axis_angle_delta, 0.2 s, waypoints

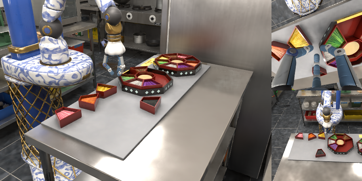R 424 28 107, 2 2 -100, 76 65 3, 23, tips 0 -19 147, 17 10 147, -17 10 147. Base. Camera 1044 -851 549, -45 77 -45, 86 51 0

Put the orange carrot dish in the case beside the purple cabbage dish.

position: 0.3 -5.4 -0.1; rotation: -0.11 0.14 -0.98 4.1; gripper: 2.3; thumb: 0.0 0.0 0.0; index: 0.0 0.0 0.0; middle: 0.0 0.0 0.0
base: 0.0 0.0 0.0
